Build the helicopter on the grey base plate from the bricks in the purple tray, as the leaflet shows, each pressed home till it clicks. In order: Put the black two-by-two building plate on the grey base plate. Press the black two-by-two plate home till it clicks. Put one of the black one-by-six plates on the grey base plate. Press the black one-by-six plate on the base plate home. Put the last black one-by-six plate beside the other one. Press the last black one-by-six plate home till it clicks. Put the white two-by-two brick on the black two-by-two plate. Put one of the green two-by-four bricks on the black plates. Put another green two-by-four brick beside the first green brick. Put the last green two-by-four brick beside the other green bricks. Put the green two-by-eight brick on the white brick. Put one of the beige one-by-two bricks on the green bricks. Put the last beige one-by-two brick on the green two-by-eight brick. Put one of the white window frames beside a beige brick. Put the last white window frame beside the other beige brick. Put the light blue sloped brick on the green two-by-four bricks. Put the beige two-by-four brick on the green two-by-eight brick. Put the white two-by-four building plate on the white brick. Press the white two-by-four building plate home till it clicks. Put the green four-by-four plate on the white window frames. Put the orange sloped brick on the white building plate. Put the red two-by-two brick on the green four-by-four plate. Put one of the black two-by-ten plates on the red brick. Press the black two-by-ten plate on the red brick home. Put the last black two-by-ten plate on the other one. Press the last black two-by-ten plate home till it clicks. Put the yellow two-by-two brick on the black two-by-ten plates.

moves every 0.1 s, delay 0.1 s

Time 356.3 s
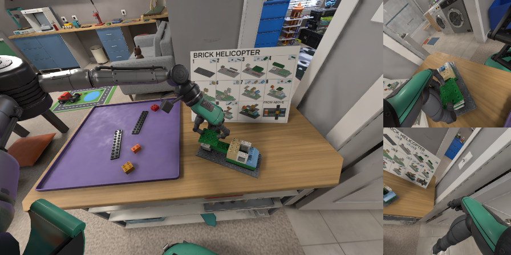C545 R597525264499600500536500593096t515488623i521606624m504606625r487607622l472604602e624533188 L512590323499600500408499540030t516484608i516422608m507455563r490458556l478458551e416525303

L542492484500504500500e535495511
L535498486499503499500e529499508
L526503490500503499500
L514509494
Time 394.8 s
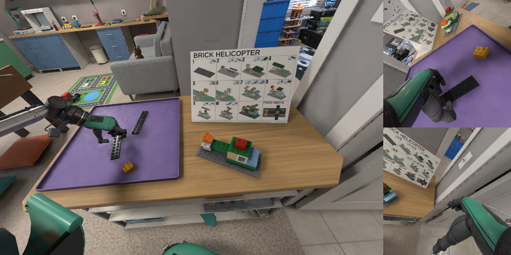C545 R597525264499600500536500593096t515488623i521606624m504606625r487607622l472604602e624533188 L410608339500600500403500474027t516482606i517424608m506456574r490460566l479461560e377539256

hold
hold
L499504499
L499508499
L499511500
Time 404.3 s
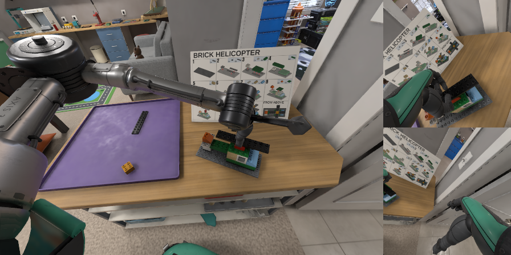C545 R597525264499600500536500593096t515488623i521606624m504606625r487607622l472604602e624533188 L533586315500600500455500411002t518465607i518439608m506457574r490459566l479461560e438522309

L500502500t500502500i500502500m500499500r500501500l501500500
L500504499t500497500
L500504499t500496500m500500501r500500501l500500501
L500504500t500498499i500502499
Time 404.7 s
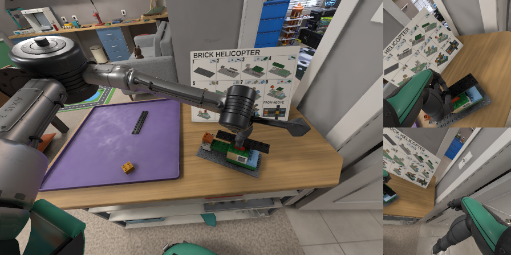C545 R597525264499600500536500593096t515488623i521606624m504606625r487607622l472604602e624533188 L533587315500600500455500411003t517467606i518442608m506456574r490460566l479461559e438523309

L499505500t501496498i501505498m500500497r500499498l500500498
L499506499t501495497i501506497m500500497r500500497
L499507499t501496499i501504499m500500497l501500497
L500508499t500498500i500501500m500500497r500500497
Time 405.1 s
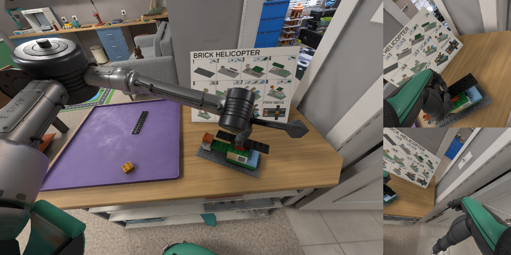C545 R597525264499600500536500593096t515488623i521606624m504606625r487607622l472604602e624533189 L533588315500600500455500411000t518462603i519446605m506457571r490460564l479461558e438523309

L500508500t500501502i500498502m500500497r500500497l501500497
L500509499i499497502m500500497r500500497
L500510499t500503502i499496503m500500497
L500511499m500499499r499499499l499499499
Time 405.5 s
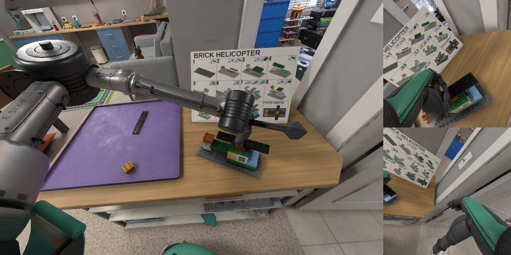C545 R597525264499600500536500593096t515488623i521606624m504606625r487607622l472604602e624533189 L533589316501600500456501410000t518461603i520447604m506457568r491460560l480461555e439524309

L500511499i499496504m500500501r499499500l499499500
Lt500504503i499495504m500500503r500499502l500500501
Lt499504504m500500503l501500502
Lm500500503r500500503l501500502
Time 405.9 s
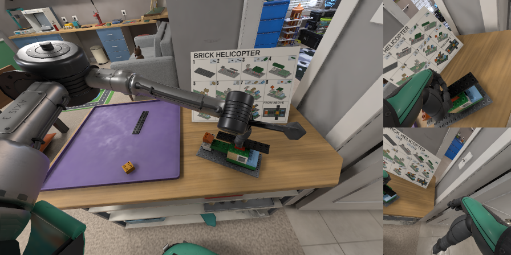C545 R597525264499600500536500593096t515488623i521606624m504606625r487607622l472604602e624533189 L533589316501600501456501410000t518461602i520447603m506457569r490459561l479460555e438524310

Li499496504l500500502
L501508499t499503504m500500501l500500501
L501505499r500500499e503497500
L501502499m500500499l500500499
L501499499t499504503r500500499
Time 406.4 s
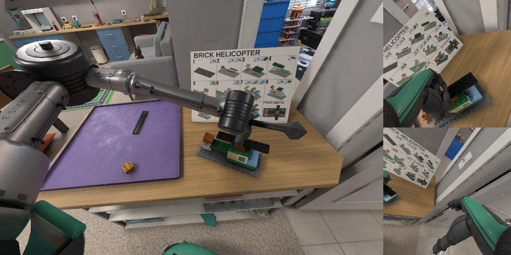C545 R597525264499600500536500593096t515488623i521606624m504606625r487607622l472604602e624533189 L533589315501600500456501410000t518461603i519446604m506457571r490459563l479460557e438524309

L501497499t500504503i499496503m500500501r500500501l501500500
L500494500t500505502i499495502m500500502r500500502l500500502
L500486500t500504501i499495501
L498480501500501500500m500500502r500500502
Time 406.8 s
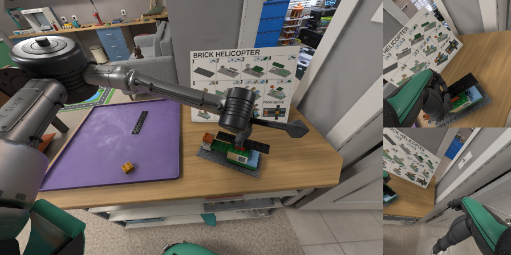C545 R597525264499600500536500593096t515488623i521606624m504606625r487607622l472604602e624533188 L533588315500600500455500411001t518465606i518442607m507457571r490459563l479460557e438522309

L487481507500504500500m500500502r500500502l500500501
L473486514500509500500t500503500i500497500m500500502
L461496521500513500500t499508500i499492500e448503486
L454504524500515500500t499512501i498487500l501500501e443508480
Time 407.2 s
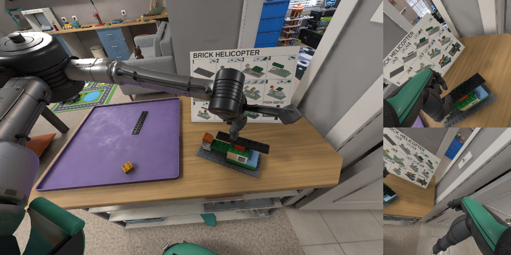C545 R597525264499600500536500593096t515488623i521606624m504606625r487607622l472604602e623533188 L527580318500600500450500414006t518468606i518438608m507457573r490459566l478460559e429521307

L451508526499516500500t498512501i498488500e444512475
L451509526499516500500t499508500l501501501e449512472
L451510526500516499500e455511470
L451510526500516499500
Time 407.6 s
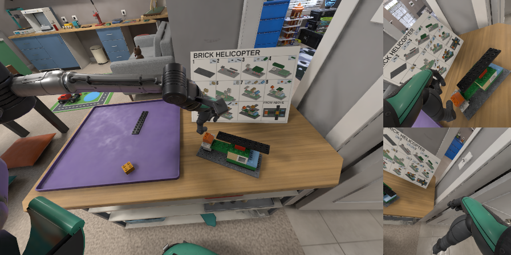C545 R597525264499600500536500593096t515488623i521606624m504606625r487607622l472604602e624533188 L507583329500600500431500428026t516481607i516425608m507457574r490459566l479461560e406525297

L451509526500516500500
L451510526500516501500
L451509527500516500500
L451510527500517500500
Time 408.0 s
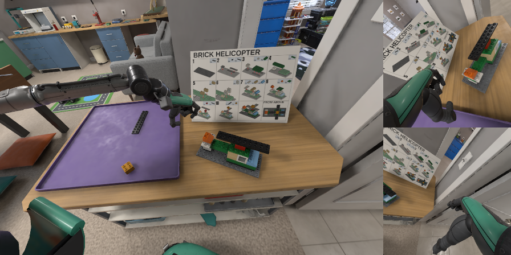C545 R597525264499600500536500593096t515488623i521606624m504606625r487607622l472604602e624533189 L483587342500600500415500448027t516482607i516424608m507457574r490459566l479461560e391530283

L452510527500517500500
L452510526500516500500
L451509526500516500500
L451509526500517501500e506500507
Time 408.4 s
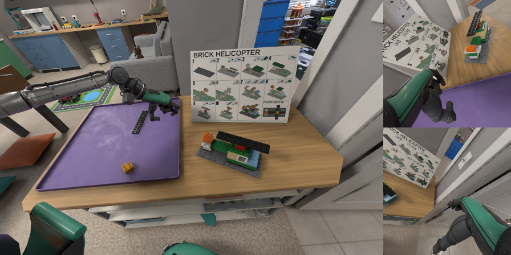C545 R597525264499600500536500593096t515488623i521606624m504606625r487607622l472604602e624533189 L464591352500600499406500467027t516482607i516424608m507457574r490459566l479461560e389532281

L452509527501517501500e512499515
L452509527501516500500
L453513525500515500500
L457516524500514501500
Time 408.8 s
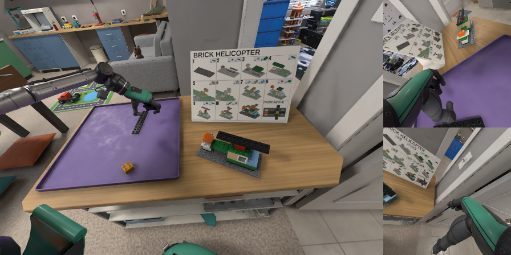C545 R597525264499600500536500593096t515488623i521606624m504606625r487607622l472604602e624533189 L443595363500600500400500491027t516482607i516424608m507457574r490459566l479461560e393533286

L467521518500511501500
L479524511501507501500
L489522506501504501500
L496516502
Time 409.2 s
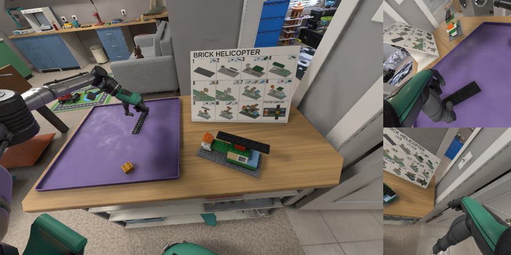C545 R597525264499600500536500593096t515488623i521606624m504606625r487607622l472604602e624533188 L429604370501600500400501507027t516482607i516424608m507457574r490459566l479461560e404538295

L499508500
L500503500500500501500
hold
hold
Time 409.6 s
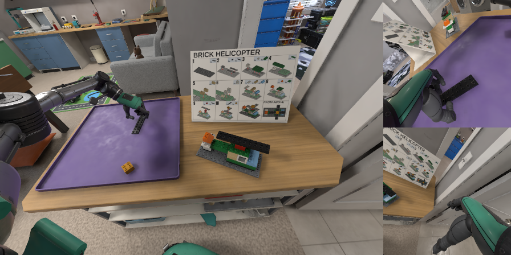C545 R597525264499600500536500593096t515488623i521606624m504606625r487607622l472604602e624533189 L428608371500600500400500508027t516482607i516424608m507457574r490459566l479461560e406540297

L501503500
L501507500501500500500
L501510500
L500511500
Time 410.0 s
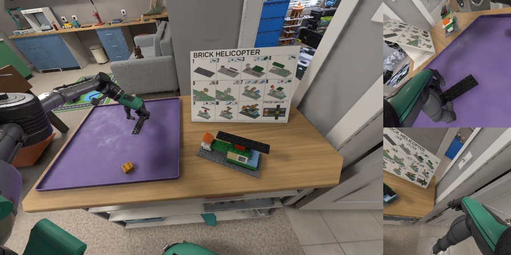C545 R597525264499600500536500593096t515488623i521606624m504606625r487607622l472604602e624533189 L428610371500600501400500508027t516482607i516424608m507457574r490459566l479461560e407541297

L500510499
L501507500
hold
hold
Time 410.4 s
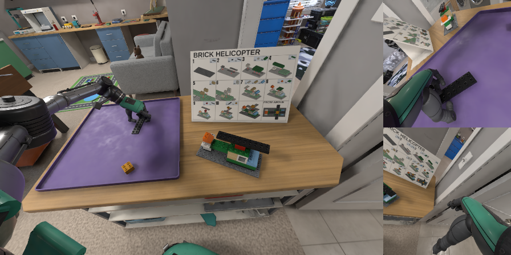C545 R597525264499600500536500593096t515488623i521606624m504606625r487607622l472604602e624533189 L429614371500600501400500508027t516483606i516425607m507457574r490459566l479461560e407542298

hold
Lt500497500i500502501
Lt501495500i501504501
hold
Lt501497500i501505501
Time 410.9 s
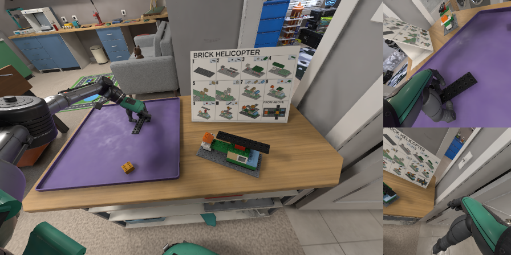C545 R597525264499600500536500593096t515488623i521606624m504606625r487607622l472604602e624533189 L429614371500600501400500508024t516480606i517426607m507457574r490459566l479461560e408543298

L498502499t500498500i500505501
hold
Lt499504500i500505501
Lt500502500i500500501
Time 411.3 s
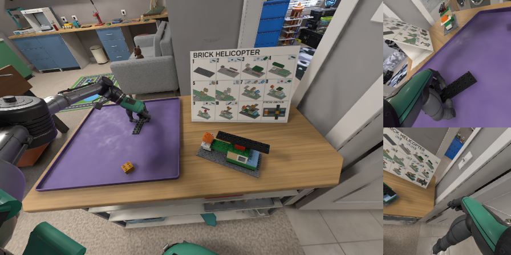C545 R597525264499600500536500593096t515488623i521606624m504606625r487607622l472604602e624533189 L429614371500600501400500508018t517477606i517432607m507457574r490459566l479461560e407543298

Lt500497499i500503499m500500499r500500499l500500499
Lt501490497i501506497m500500497r500500497l500500497
Lt501488497i502510496
Lm500500497r500500497l501500497
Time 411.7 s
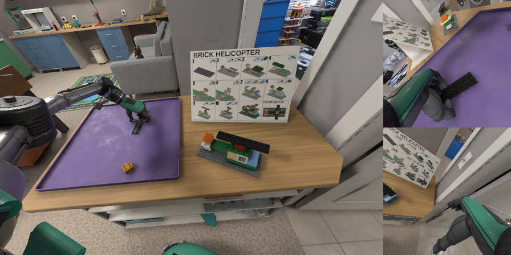C545 R597525264499600500536500593096t515488623i521606624m504606625r487607622l472604602e624533189 L429614371500600501400500508016t516476606i517433607m507456572r490459564l479461558e407543298

Lt501489497i502511496m500500497r500500497l501499497
Lm500500497
Lm500500497r500500497l500500498
L500501500m500500497r500500497l500500498
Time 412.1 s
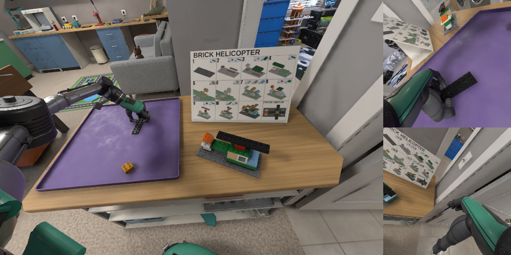C545 R597525264499600500536500593096t515488623i521606624m504606625r487607622l472604602e624533189 L429614371500600501400500508016t517475607i518433607m507456569r490459561l479460555e407543298

L500493500
L501484499m500500497r500499497l500499498e495488498
L506473496500501500500
L513467493
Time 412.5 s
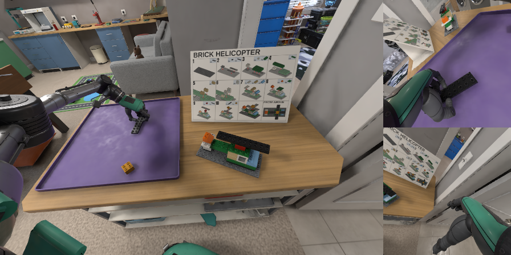C545 R597525264499600500536500593096t515488623i521606624m504606625r487607622l472604602e624533188 L429611371500600501400500508015t517475607i518433608m507456566r490459558l479460553e406540297

L524471486500502500500m500499498r499499499l500499499
L535476481500504500500
L542483477499505500500
L545487476499504500500
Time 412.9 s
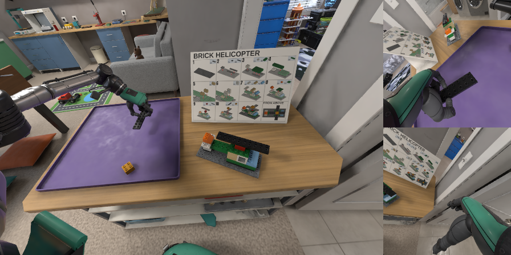C545 R597525264499600500536500593096t515488623i521606624m504606625r487607622l472604602e624533188 L439599366499600501401499512016t517475607i518433608m507456563r490458556l478459551e400535292

L546490475500504499500e495494496
L546490475500505499500e499493499
L545491474499505499500e502495502
L546490475499504499500
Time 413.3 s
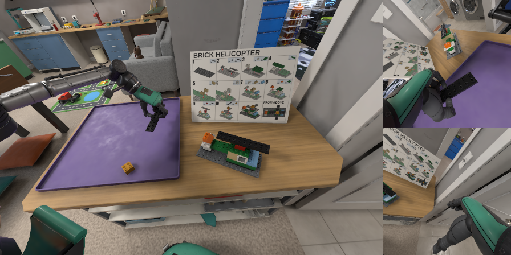C545 R597525264499600500536500593096t515488623i521606624m504606625r487607622l472604602e624533188 L458594355499600501402499519016t517475607i518433608m507455563r490458556l478459551e397532291

L545491475500504500500
L546490475500505500500
L545491475500505500500
L545490475500505499500e514493511
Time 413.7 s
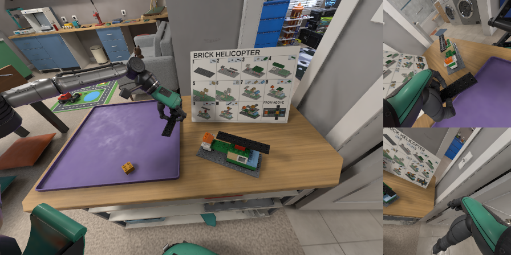C545 R597525264499600500536500593096t515488623i521606624m504606625r487607622l472604602e624533188 L478590345499600501403499525016t517475607i518433608m507455563r490458556l478459551e400531293

Re500499499 L545490476500504499500e517491512
L546490476500504500500e520493513
L546490475500504500500e523494514
L545491475499504499500e525495514
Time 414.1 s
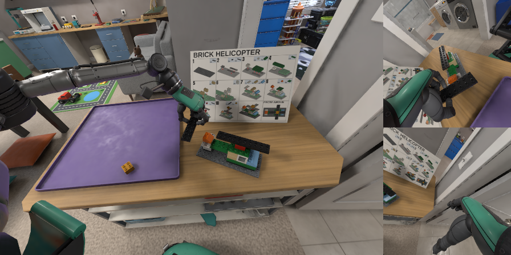C545 R597525264499600500536500593096t515488623i521606624m504606625r487607622l472604602e624533188 L498586334499600501405499532016t517475607i518433608m507455563r490458556l478459551e408528298

L545491475499505499500e528495514
L545490476500505499500e531491513
L543492477501504500500
L540494478500504500500
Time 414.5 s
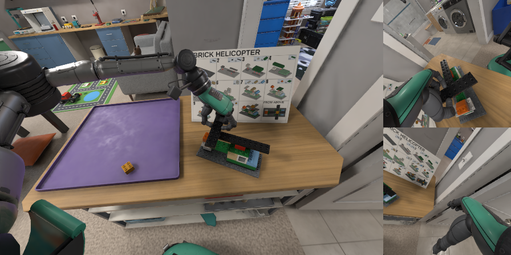C545 R597525264499600500536500593096t515488623i521606624m504606625r487607622l472604602e624533188 L520582322499600500408499539016t517475607i518433608m507455563r490458556l478459551e423524305

L533499481500503499500
L526504486500502499500
L514509492
L505510497e505501501
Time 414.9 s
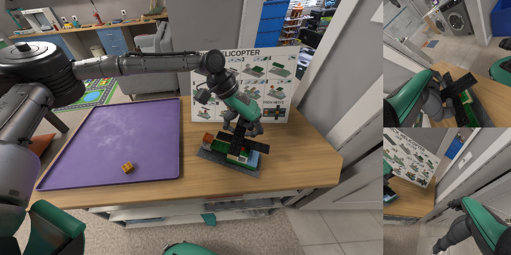C545 R597525264499600500536500593096t515488623i521606624m504606625r487607622l472604602e623533188 L532582315499600500409499542016t517475607i518433608m507455563r490458556l478459551e431524308

L500507499
hold
hold
hold
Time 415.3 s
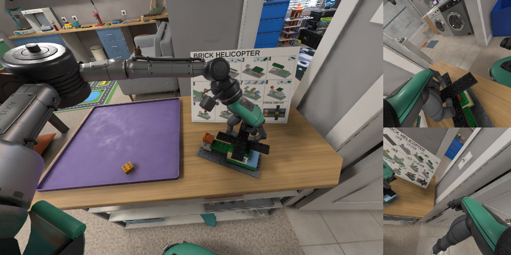C545 R597525264499600500536500593096t515488623i521606624m504606625r487607622l472604602e624533188 L534585315500600500410500543016t517475607i518433608m507455563r490458556l478459551e433524308

L499503501500501500500
L499506501500502500500
L500506501
L501505501501501499500
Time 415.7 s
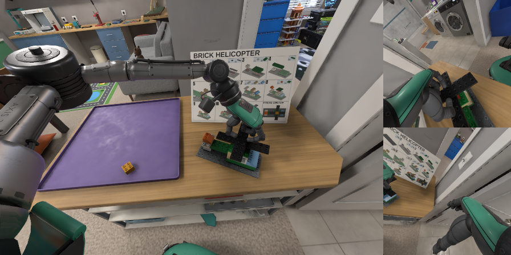C545 R597525264499600500536500593096t515488623i521606624m504606625r487607622l472604602e624533188 L534587315500600500410500544016t517475607i518433608m507455563r490458556l478459551e433525308

L502504501
hold
L501501500
L501502500
